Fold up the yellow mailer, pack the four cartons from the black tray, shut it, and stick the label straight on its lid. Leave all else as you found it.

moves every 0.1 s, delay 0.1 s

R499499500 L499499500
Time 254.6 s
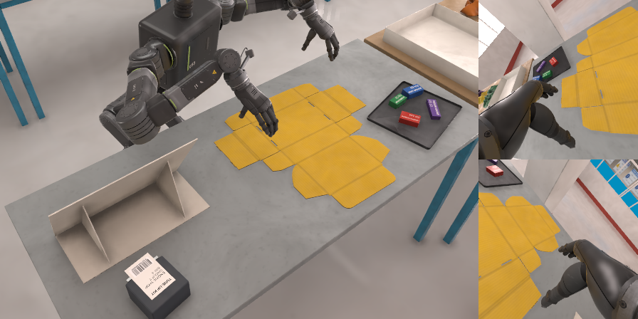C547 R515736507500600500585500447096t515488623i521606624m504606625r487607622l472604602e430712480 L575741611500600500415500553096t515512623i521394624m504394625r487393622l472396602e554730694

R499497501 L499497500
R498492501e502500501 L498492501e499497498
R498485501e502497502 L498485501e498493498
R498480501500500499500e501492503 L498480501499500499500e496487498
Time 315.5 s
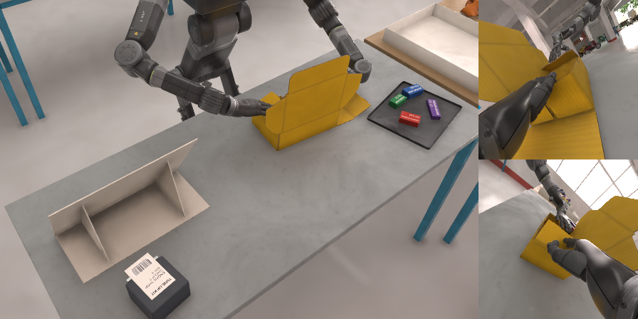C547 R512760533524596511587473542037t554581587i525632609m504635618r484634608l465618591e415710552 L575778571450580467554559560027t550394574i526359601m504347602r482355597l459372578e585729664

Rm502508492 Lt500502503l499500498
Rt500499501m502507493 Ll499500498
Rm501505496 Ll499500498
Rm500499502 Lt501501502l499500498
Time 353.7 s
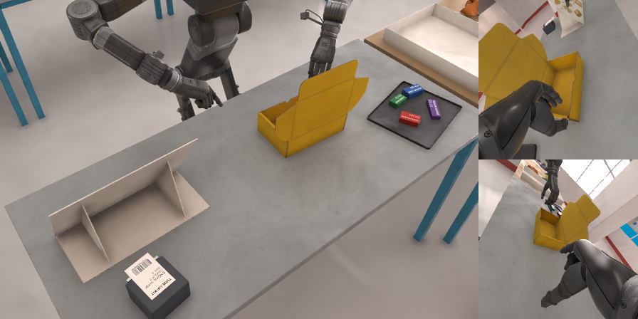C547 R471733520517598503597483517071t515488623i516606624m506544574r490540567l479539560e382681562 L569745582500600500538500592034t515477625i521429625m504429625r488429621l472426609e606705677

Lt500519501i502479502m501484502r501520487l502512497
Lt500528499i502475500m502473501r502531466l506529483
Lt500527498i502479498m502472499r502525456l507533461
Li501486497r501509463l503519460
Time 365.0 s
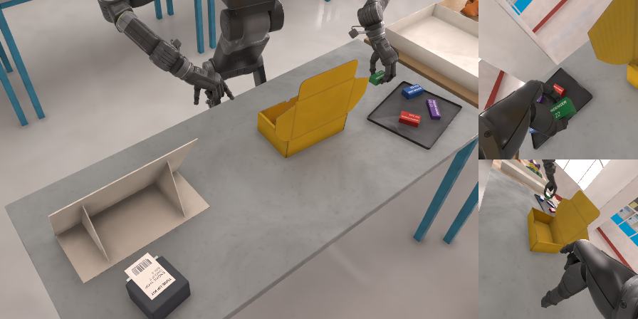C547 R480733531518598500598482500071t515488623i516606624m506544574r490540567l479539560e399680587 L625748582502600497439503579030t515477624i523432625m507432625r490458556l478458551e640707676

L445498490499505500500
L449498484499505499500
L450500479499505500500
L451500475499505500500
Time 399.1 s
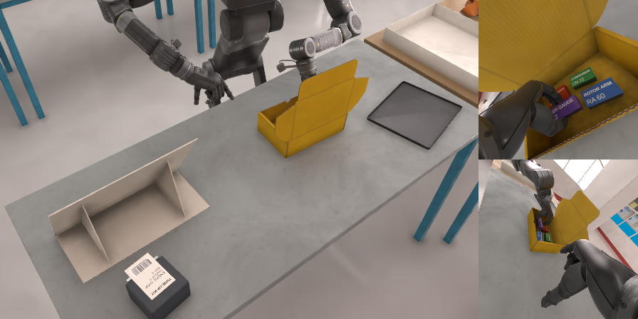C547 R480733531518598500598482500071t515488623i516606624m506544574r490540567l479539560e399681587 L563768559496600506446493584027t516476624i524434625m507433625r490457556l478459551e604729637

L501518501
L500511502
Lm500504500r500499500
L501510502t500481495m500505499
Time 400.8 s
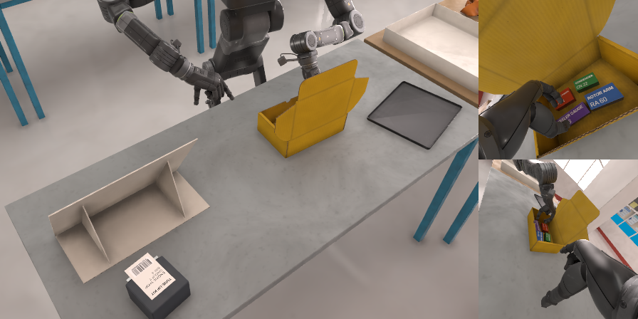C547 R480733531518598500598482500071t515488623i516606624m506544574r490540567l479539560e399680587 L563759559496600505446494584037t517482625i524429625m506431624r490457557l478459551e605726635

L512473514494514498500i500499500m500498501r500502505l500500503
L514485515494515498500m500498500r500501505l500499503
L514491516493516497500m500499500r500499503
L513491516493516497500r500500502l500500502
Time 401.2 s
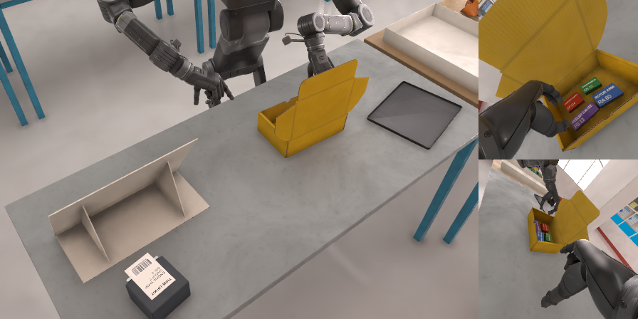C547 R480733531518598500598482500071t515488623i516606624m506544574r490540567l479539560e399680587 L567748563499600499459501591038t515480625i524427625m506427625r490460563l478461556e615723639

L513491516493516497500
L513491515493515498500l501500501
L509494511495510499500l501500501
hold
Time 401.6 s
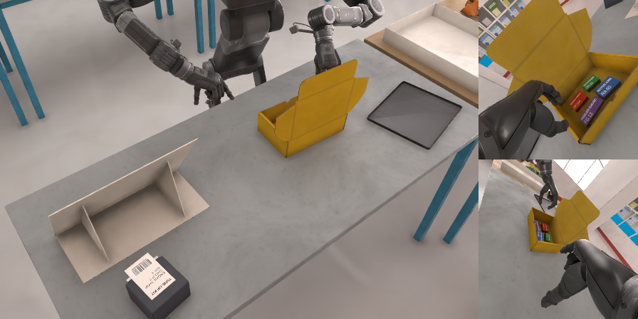C547 R480733531518598500598482500071t515488623i516606624m506544574r490540567l479539560e399680587 L573744569502599488483513598039t515480625i524427625m506427625r490460566l478460558e626719651

Ll500501501
hold
hold
hold
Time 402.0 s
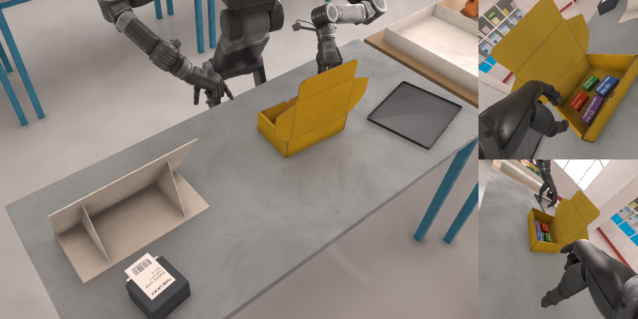C547 R480733531518598500598482500071t515488623i516606624m506544574r490540567l479539560e399680587 L574743570502599486487514598039t515480625i524427625m506427625r490460566l479461559e627719653

hold
hold
hold
L501500501
Re500504501
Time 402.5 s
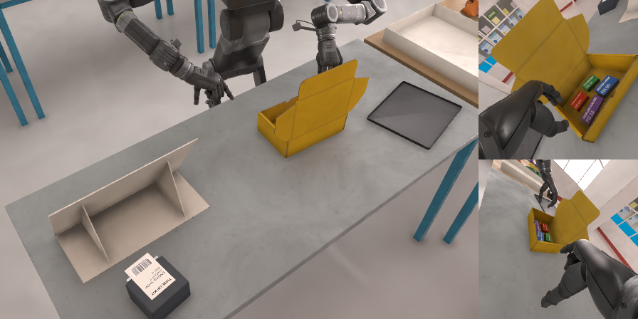C547 R480733531518598500598482500071t515488623i516606624m506544574r490540567l479539560e399680587 L574743570502599486486514598039t515480625i524427626m506427625r490460566l478461560e627719653

Re501511502
Re502517503 L501499501
Re503519503
Re503521504
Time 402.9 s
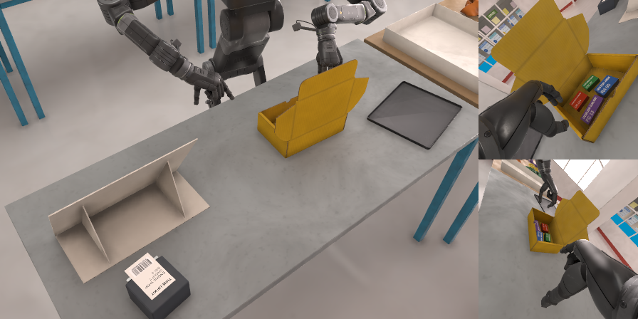C547 R480733531518598500598482500071t515488623i516606624m506544574r490540567l479539560e400684588 L574743570502599486486514598039t515480625i524427625m506427625r490460566l478461560e627719653

Re505524504
Re507527504
Re510530504
R501499501e513533504
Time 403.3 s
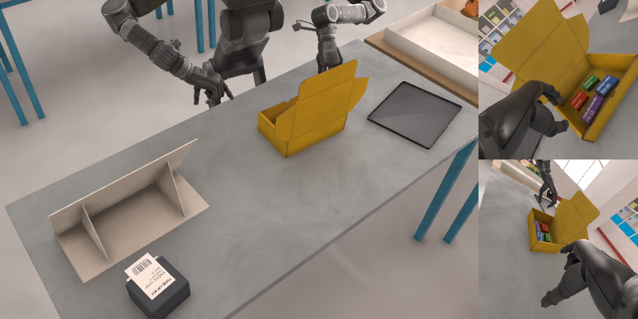C547 R480733531518598500598482500071t515488623i516606624m506544574r490540567l479539560e402694589 L574743570502599486486514598039t515480625i524427625m506427625r490460566l478461560e627719653

Re516534504
Re519534503
Re518529502
hold
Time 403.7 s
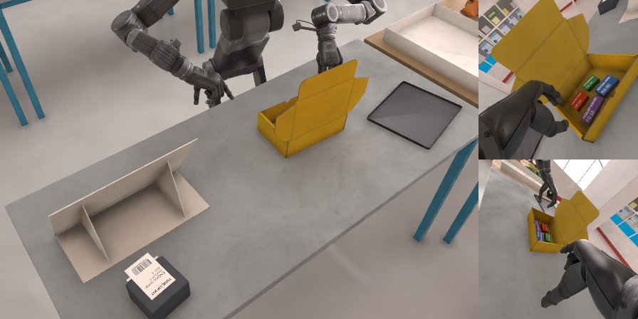C547 R480733531518598500598482500071t515488623i516606624m506544574r490540567l479539560e408708591 L574743570502599486486514598039t515480625i524427625m506427625r490460566l478461560e627719653

hold
hold
Lt504498500i500496500m500499501
Lt528485498i501477499m500486503r500501505l500500501
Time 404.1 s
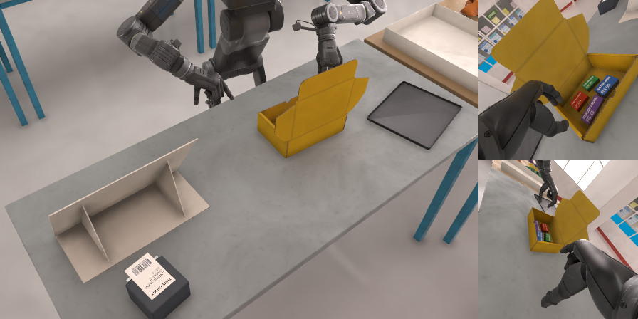C547 R480733531518598500598482500071t515488623i516606624m506544574r490540567l479539560e410711591 L574743570502599486486514598039t515480625i524427626m506427625r490460566l478461560e627719653

Lt548464486i503452489m500465502r498491535l500501513
Lt546445469i502445479m499442491r494448553l493478540
Lt519438457i501457474m498438475r492404529l483435536
Lt493450462i500479483r495413499l479423511
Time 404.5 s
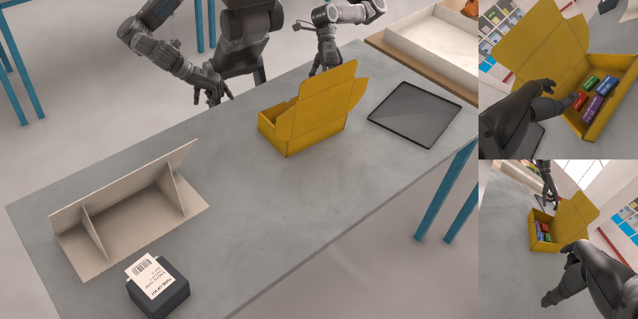C547 R480733531518598500598482500071t515488623i516606624m506544574r490540567l479539560e410711591 L574743570502599486486514598047t570436604i526372611m506376624r486430617l477452592e627719653

Lt486472478i500491491r499453482l487444487
Lt496492493i501498498m500498497l498482490
Lt496503506i501506507m500520514r501507505l500496497
Lt492511514i502517515m500576519r503554517l503518511
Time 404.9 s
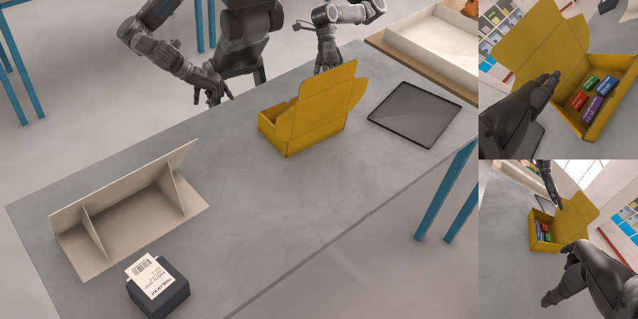C547 R480733531518598500598482500071t515488623i516606624m506544574r490540567l479539560e410711591 L574743570502599486486514598030t561399575i527358599m505350606r483362604l460384591e627719653

Lt482517517i502522517m501604482r506594490l512562507
Lt476519515i502522514m501581446r506584449l517577474
Lt481510504i501515508m501533448r504542443l512553452
Lt490506501i500510504r501507468l507516462
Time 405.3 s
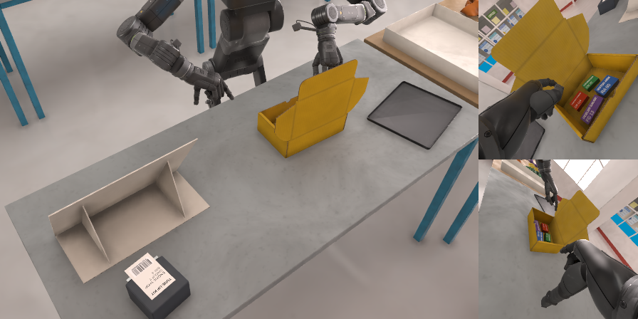C547 R480733531518598500598482500071t515488623i516606624m506544574r490540567l479539560e410711591 L574743570502599486486514598000t538418595i529384619m505460581r490463580l473459583e627719653

Lt498502500m500500493l503500484
Lt501503501m500499494r500499495l501499495
Rt505503501i500503499m500500501 Lt500502500
Rt532522502i502513494m499499515r500500506l500499501 Lr500499497
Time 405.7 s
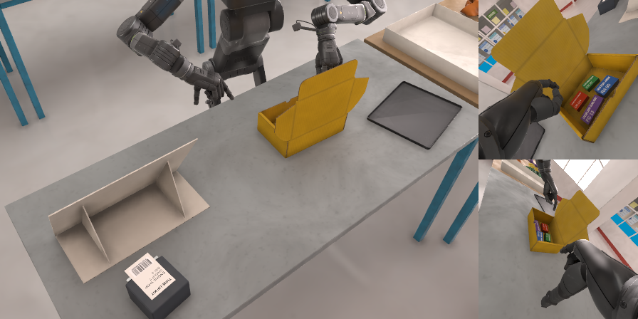C547 R480733531518598500598482500071t515488623i516606624m506544574r490540567l479539560e410711591 L574743570502599486486514598000t533421595i529391621m505460566r490463562l478463556e627719653

Rt556552490i506522488m497529545r499507531l500498513
Rt552578470i509532477m497581543r495548552l492520539
Rt515587454i508525481m499601512r493592532l483565536
Rt483566461i505514487m501573485r494590500l481578511
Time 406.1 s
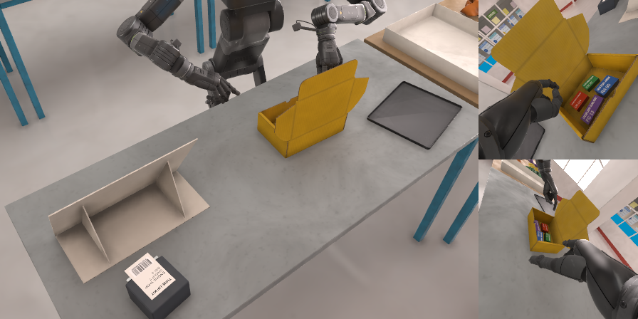C547 R480733531518598500598482500047t579553605i523632609m503598627r487567616l477548591e410711591 L574743570502599486486514598000t532422594i529391621m505460564r490463559l478462555e627719653

Ri502505494r498551481l489559485
Rt487512493i501500499m500506495l497523485
Rt497498504i502494506m500481511r501495503l500505495
Rt495489513i502483514m500425514r503446517l502478513
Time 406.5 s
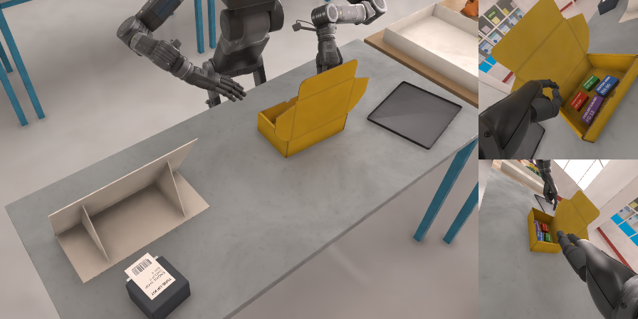C547 R480733531518598500598482500026t558602575i526640601m504647609r483638604l460620588e410711591 L574743570502599486486514598000t532422594i529391621m505460564r490463559l478462555e627719653

Rt486482516i502478516m501398476r506406491l512435510
Rt478481512i501477514m501424442r506415451l517422477
Rt482487506r504457444l512447453
Rt490494502l508484460
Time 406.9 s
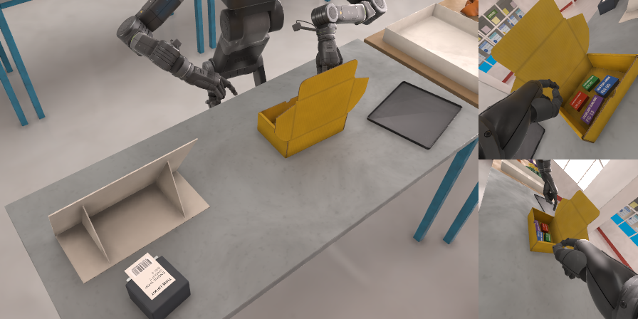C547 R480733531518598500598482500000t538583593i529614620m505540577r489538580l473541583e410711591 L574743570502599486486514598000t532422594i529391621m505460564r490463559l478462555e627719653

Rt497498501m500500493
Rt500498500r500501495l501501495
R507501492500499500500r499502496 L496503504503502500500
R518505477500498499500t500499500 L488510511509506500500
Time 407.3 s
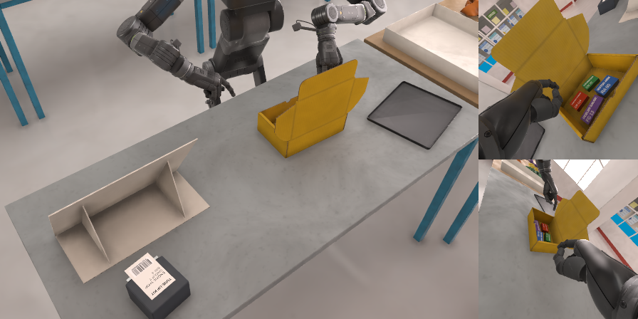C547 R480733531518598500598482500000t533579594i529610622m505540564r491537561l478537555e410711591 L574744570502599486487514598000t532422594i529391621m505460564r490463559l478462555e627719653

R527509464500497499500 L482516515513510501500e498498492
R530510460500497500500r500500499 L479519517514511501500e497499491
R530510459499497500500 L483526515512509501500
R529510461499497499500 L488536511508506501500
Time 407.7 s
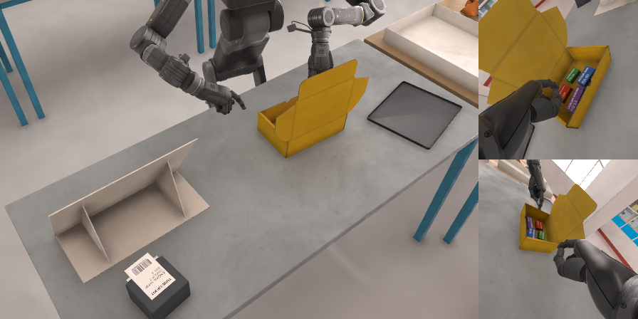C547 R490737516519598501598481504000t533578594i529610622m505540564r490538559l478538554e423713580 L566751577501600503500497600000t532422594i529391621m505460564r490463559l478462555e626718650

R529509462499497499500 L494537507504503501500
R530508461499497499500 L497528505
R531506463499497499500 L500518503
R531504468499497500500 L501514502
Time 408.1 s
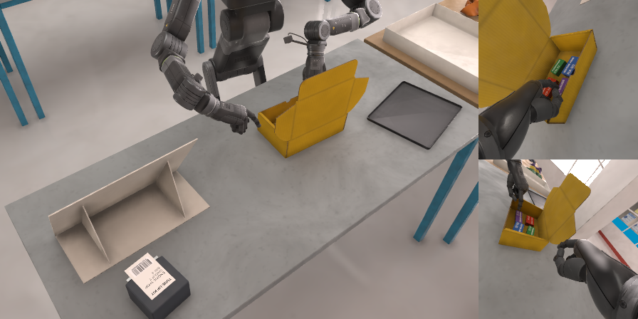C547 R502741499520598502598479508000t533578594i529610622m505540564r490538559l478538554e443710566 L564764579500600509504491600000t532422594i529391621m505460564r490463559l478462555e624722652

R529502474499497500500 L501513502
R518500485
L500509503t501502504
Lt501504508
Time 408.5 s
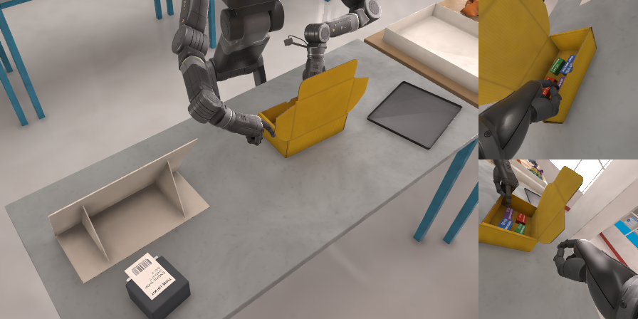C547 R511742491520598503597479512000t533578594i529610622m505540564r490538559l478538554e461699557 L564766579499600507504493600000t532418588i529391621m505460564r490463559l478462555e623724654

Lt501506509
Lt501507510
Lt501507511
Lt501508512
R500500498 Lt501508511
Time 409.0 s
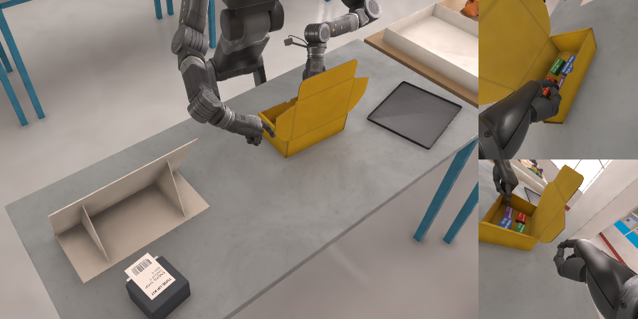C547 R511742490520598502597479512000t533578594i529610622m505540564r490538559l478538554e461699557 L564766579499600506504494600000t532419589i529391621m505460564r490463559l478462555e623724655

Lt501509511
Lt502509512
Lt502510512
Lt502510513
L500509503t502511513
R508499505500498500500 Lt502512514
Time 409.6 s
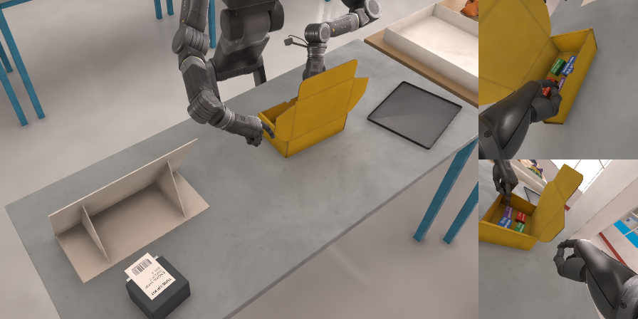C547 R511743490520598502597479512000t533578594i529610622m505540564r490538559l478538554e462698556 L564766579499600506503494600000t532419591i529391621m505460564r490463559l478462555e623724655

R520499513500497500500 Lt502512514
R519500523 Lt502513515
R503500530500501500500
R490499535500505499500 Lt501513515
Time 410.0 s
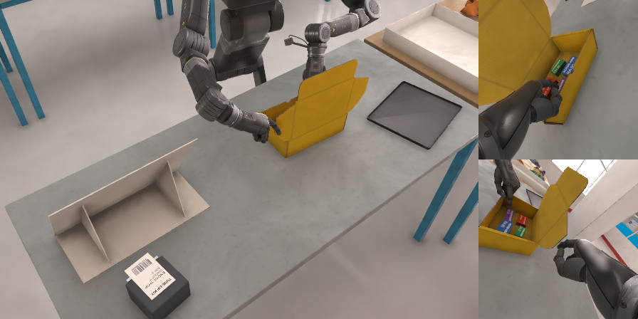C547 R516742493520598503597480514000t533578594i529610622m505540564r490538559l478538554e461703559 L564766579499600506503494600000t533420592i529391621m505460564r490463559l478462555e623724655

R489499537500507498500 Lt501514515
R496501539501507496500
R504503539501506493500
R513505537501507491500i502501499 Lt500512514
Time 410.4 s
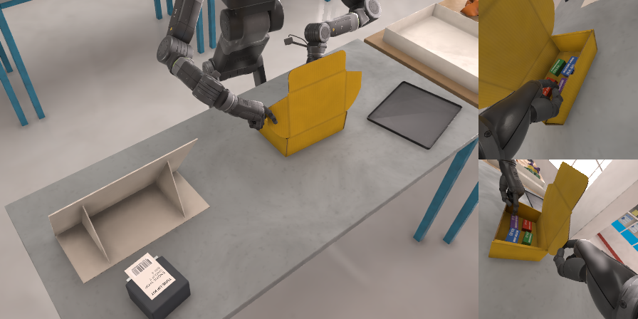C547 R513743509523597501597477506000t533578594i527609622m505540564r490538559l478538554e445717570 L564765579498600505504495600000t533422594i529391621m505460564r490463559l478462555e624724655

R521505534500508491500
R528505529500509491500i504504498
R533505523500510491500i505505498
R537505515499512490500i505504498 Lt500511512
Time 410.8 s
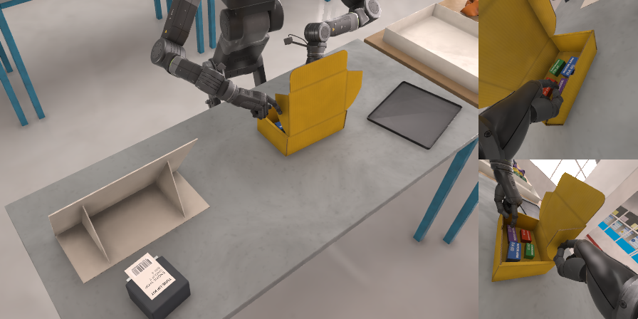C547 R519744521533594498594467495000t533578594i526606622m505540564r490538559l478538554e438727583 L563765579498600505504495600000t533423595i529391621m505460564r490463559l478462555e624724655

R538505507498513490500i504504498
R534505500498512491500i503505498
R528503495498510493500i501505499
R521502490499508496500
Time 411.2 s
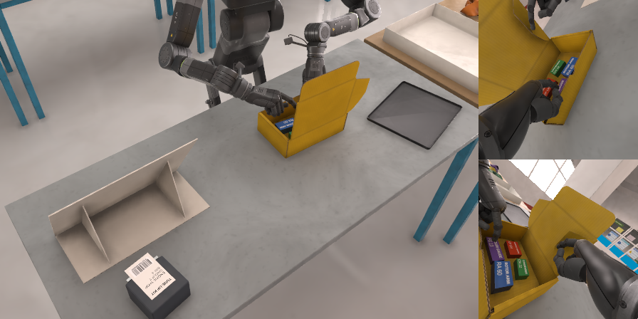C547 R533746526544589490587455480000t533578594i531608621m505540564r490538559l478538554e444735590 L564765579498600505504495600000t533422595i529391621m505460564r490463559l478462555e623724654

R516501487499505499500
R511501489500503500500i499501499
R506501494i498501499
Ri498501500
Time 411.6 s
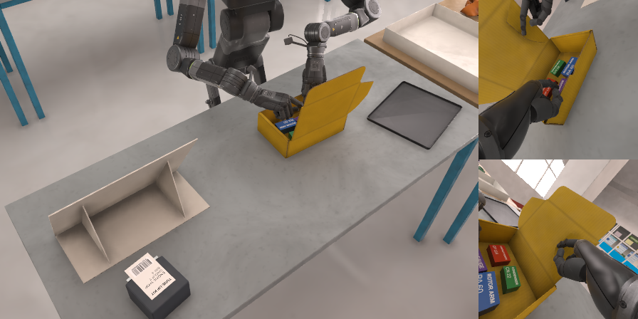C547 R541747522547587484582450473000t533578594i531611621m505540564r490538559l478538554e450736590 L564765579498600505504495600000t533422595i529391621m505460564r490463559l478462555e623724654

Ri497501500
Ri497500500
R496499501500499501500
R480497508501495504500 Lt500513512
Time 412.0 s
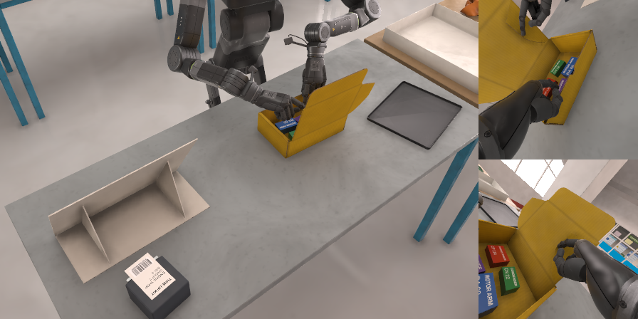C547 R542747521547587484582450472000t533578594i530611621m505540564r490538559l478538554e451736590 L564765579498600505504495600000t533422595i529391621m505460564r490463559l478462555e623724654

R463496513502491507500i498499501
R453494510502488509500i499499501
R452493501502487511500 Lt500512513
R453492488502487512500
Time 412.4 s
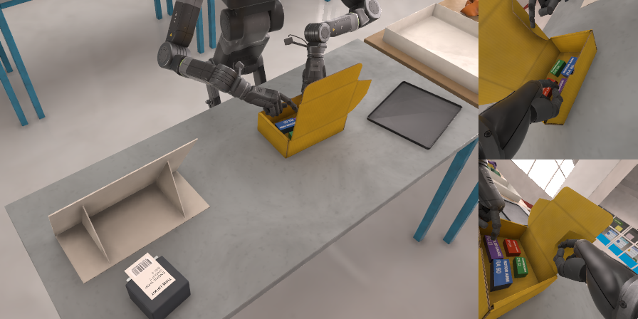C547 R529746526542590490588457481000t533578594i527610621m505540564r490538559l478538554e440733589 L564765579499600505504495600000t533422594i529391621m505460564r490463559l478462555e623724654

R458494482503488512500i501500500
R473498491503493512500 Lt500512514
R489503507503500513500 L502507504
R505507526502507513500 L502490504
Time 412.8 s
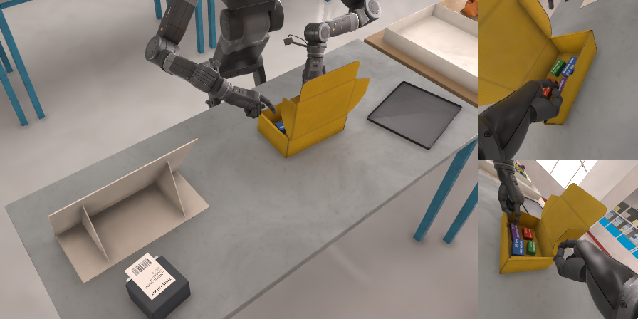C547 R512744522527596498596473494000t533578594i528610622m505540564r490538559l478538554e433723582 L564765579499600506504495600000t532422594i529391621m505460564r490463559l478462555e623724654

R515509538502511513500 L506474505502502498500
R520509544502512513500 L519466507498507500500t500509509e521478506
R521509545502512512500 L533468509495512501500t500495494e533469523
R522510546502513512500 L543475511493516502500t500489489
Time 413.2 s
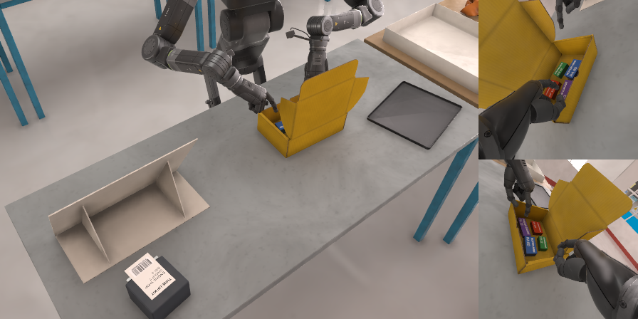C547 R515748534509600499598491480000t533578594i528610622m505540564r490538559l478538554e431724584 L567757580500600506508494600000t533434607i529391621m505460564r490463559l478462555e627719654

R520513543503513512500 L547480511492518502500
R514525530502509509500 L548482511492518503500t500494493
R507535518501505505500 L548482510492518503500
R501533508 L548482510492518503500t500499498
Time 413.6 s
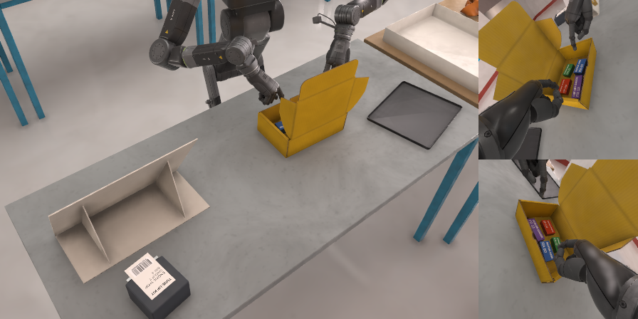C547 R523754551493600502593507465000t533578594i528610622m505540564r490538559l478538554e436729587 L585749584497600496531504595000t533423596i529391621m505460564r490463559l478462555e641704671

R499523503 L547484507492516503500
R498517500 L549488497493510502500
R498515500 L550493487494505502500
R498512500 L550499478496500502500
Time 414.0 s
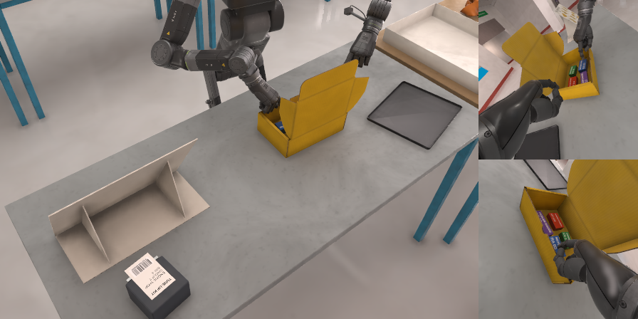C547 R523765553492600503593508463000t533579592i528610622m505540564r490538559l478538554e436732591 L605742585492599486550516585000t533422594i529391621m505460564r490463559l478462555e647691685

L547503469498498501500
Rt500496506 L538503459499499501500
Rt500495507 L527502455499502500500
Rt501494508 L513501470
